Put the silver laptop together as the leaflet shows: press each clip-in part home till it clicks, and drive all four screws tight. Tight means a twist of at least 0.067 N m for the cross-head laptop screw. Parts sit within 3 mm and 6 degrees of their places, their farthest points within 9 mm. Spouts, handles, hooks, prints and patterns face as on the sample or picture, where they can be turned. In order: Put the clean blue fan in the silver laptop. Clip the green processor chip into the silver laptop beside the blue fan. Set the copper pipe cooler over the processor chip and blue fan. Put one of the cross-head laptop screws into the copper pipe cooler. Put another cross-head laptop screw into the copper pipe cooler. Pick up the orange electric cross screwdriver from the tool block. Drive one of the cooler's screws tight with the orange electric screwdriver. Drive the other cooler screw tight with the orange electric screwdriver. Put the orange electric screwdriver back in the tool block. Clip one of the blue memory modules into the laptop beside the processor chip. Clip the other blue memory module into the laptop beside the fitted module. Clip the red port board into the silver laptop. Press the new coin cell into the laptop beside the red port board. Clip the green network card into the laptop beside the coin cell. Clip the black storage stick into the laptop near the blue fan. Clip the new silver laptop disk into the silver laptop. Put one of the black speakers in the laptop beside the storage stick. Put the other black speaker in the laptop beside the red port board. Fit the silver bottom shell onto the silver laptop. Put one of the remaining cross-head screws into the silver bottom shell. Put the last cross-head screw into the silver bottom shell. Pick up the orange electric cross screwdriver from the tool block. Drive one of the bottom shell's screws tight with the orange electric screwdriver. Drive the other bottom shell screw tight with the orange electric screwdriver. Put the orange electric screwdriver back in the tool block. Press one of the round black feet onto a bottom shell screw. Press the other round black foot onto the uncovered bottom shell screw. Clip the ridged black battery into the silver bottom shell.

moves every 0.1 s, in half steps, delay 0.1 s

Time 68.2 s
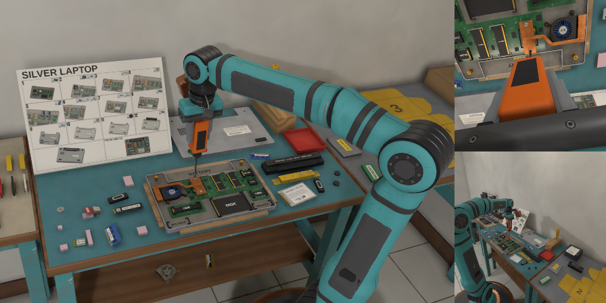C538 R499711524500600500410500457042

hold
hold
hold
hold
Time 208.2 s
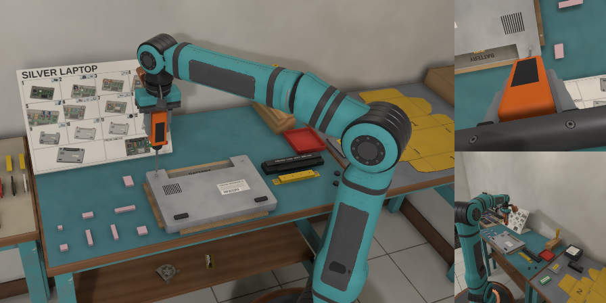C538 R471705522500600500408500460042

R501518502
R503516501
R503514501
R504512498501500502500
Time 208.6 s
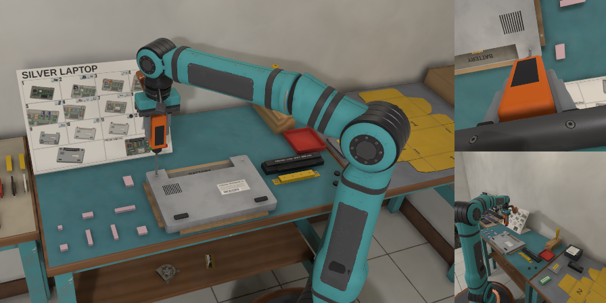C538 R471708522500600501408501460042

R502512499
hold
hold
hold
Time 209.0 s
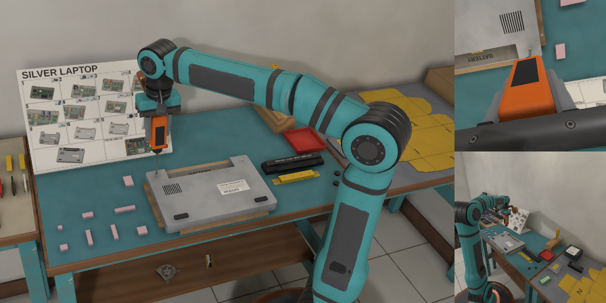C538 R471708522500600501408500460042

hold
hold
hold
hold
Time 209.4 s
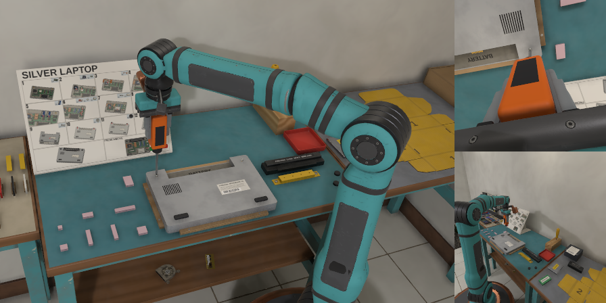C538 R471708522500600501408500460042

hold
hold
hold
hold
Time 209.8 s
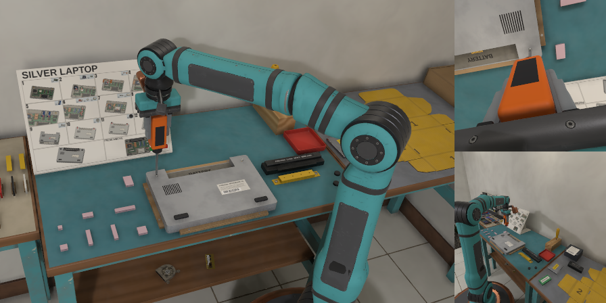C538 R471709522500600501408500460042

hold
hold
hold
hold
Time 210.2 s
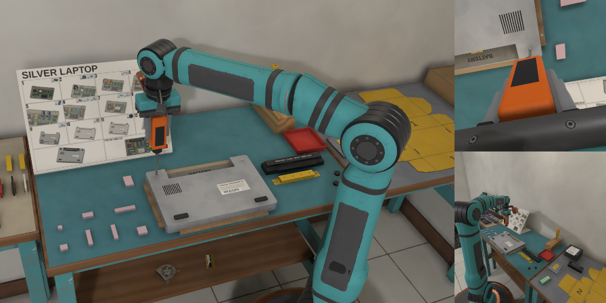C538 R471709522500600501408500460042

hold
hold
hold
hold
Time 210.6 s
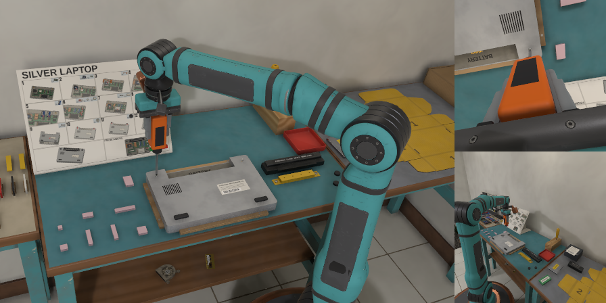C538 R471709522500600501408500460042

hold
hold
hold
hold
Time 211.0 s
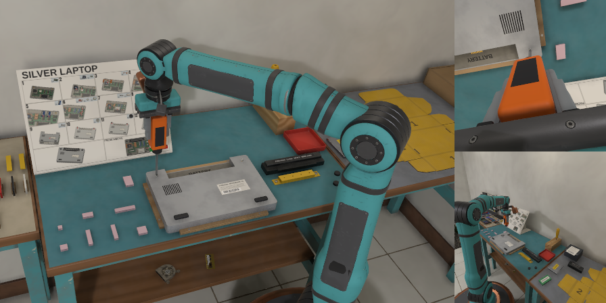C538 R471709522500600501408500460042

hold
hold
hold
hold
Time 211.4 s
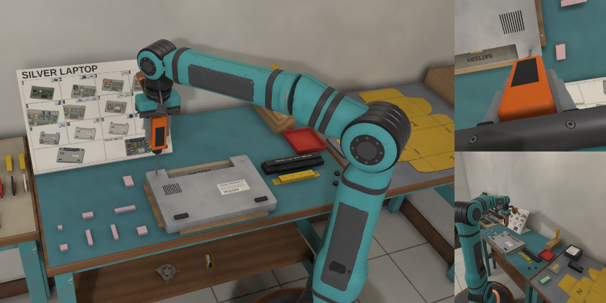C538 R471709522500600501409500460042

hold
hold
hold
hold
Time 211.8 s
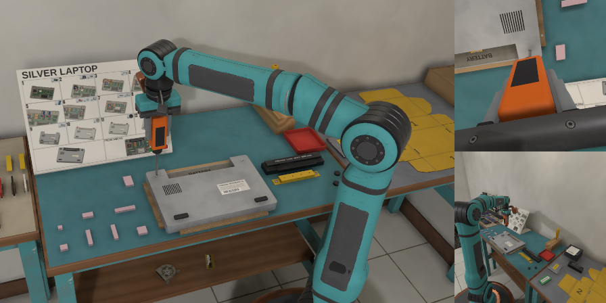C538 R471709522500600501409500459042

hold
R501502497
R501498497
R502496499501498502500
R502494499501492502500
R502490499
R502482499
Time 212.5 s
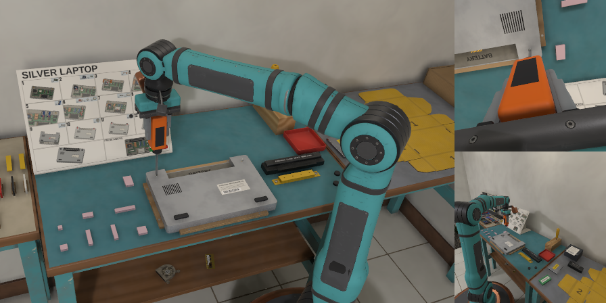C538 R471709522500600501409500458042

R502466499501498502500
R509454501
R544456516
R585466531
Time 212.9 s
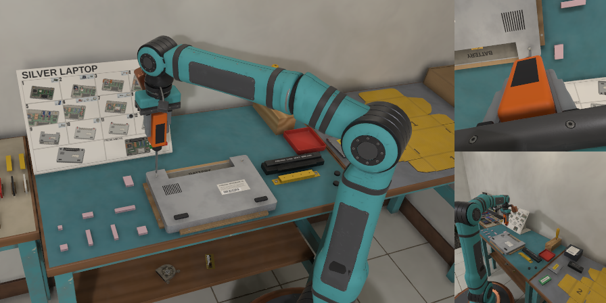C538 R471705522500600501410500456042

R618476543
R631480547
R631484549
R632488551
